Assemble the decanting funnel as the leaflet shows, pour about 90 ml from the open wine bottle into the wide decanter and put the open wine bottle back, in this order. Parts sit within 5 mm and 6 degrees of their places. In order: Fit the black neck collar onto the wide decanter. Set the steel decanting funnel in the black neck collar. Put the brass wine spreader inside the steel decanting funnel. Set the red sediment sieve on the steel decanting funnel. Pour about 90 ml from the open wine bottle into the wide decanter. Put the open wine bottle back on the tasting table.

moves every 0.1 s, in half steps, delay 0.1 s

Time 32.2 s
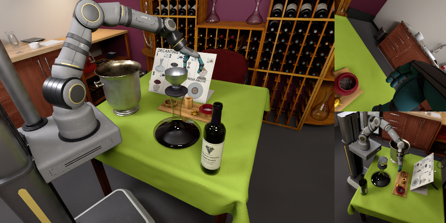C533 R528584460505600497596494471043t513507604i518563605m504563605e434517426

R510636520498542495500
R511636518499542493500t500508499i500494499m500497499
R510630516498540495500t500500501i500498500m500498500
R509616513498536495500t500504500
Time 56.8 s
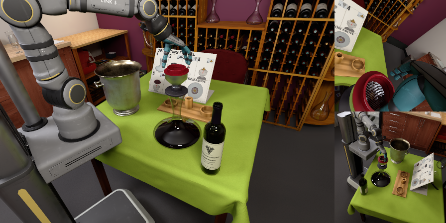C533 R507559424498600500594502535081t513491603i518588604m503588605e415504376

R502476501
R502488501
R502494501
hold
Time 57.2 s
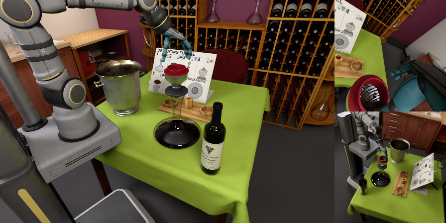C533 R507554424498600500594502535081t513491603i518588604m503588605e415504376

hold
B499500500
B491500500
B476500500
B460500500
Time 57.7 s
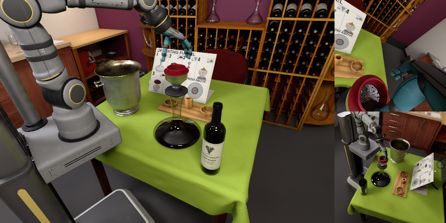C533 R506554424498600499594502535081t513491603i518588604m503588605e414504375

B449500500
B447500499
B452500499
B464500500
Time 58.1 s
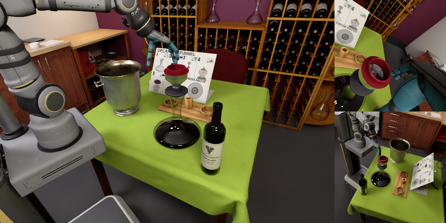C533 R492554410498600500594502535081t513491603i518588604m503588605e400504363

B480500500
hold
hold
hold
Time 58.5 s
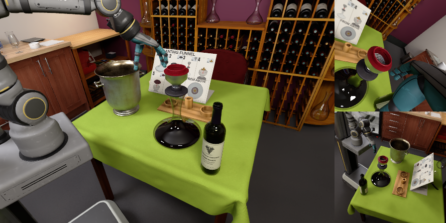C533 R484554404498600500594502535081t513491603i518588604m503588605e393504356

hold
hold
hold
R503502497503502499500
